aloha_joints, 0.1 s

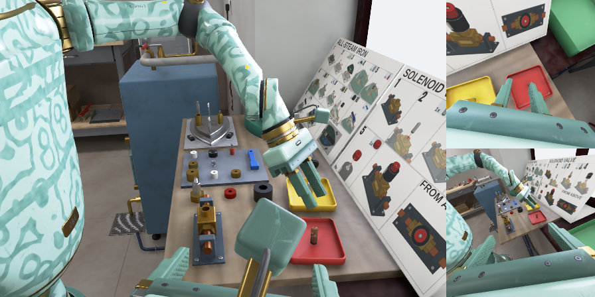R joints 17 55 2 111 -87 87 -82, 434 -249 236, 17 92 -36, 98 -20 -4, 110. L joints 100 29 -117 95 73 -42 -122, 584 75 85, 44 -34 -83, -60 -80 1, 35. Torso joints 298. Camera 421 -467 465, -1 90 -45, 100 -1 -5
[1.752, 0.504, -2.046, 1.659, 1.274, -0.729, -2.131, 0.31, 0.299, 0.965, 0.027, 1.943, -1.512, 1.525, -1.433, 1.00, 0.298]

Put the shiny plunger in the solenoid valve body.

[1.762, 0.601, -2.058, 1.669, 1.274, -0.724, -2.133, 0.34, 0.299, 0.965, 0.027, 1.944, -1.512, 1.525, -1.433, 1.00, 0.298]
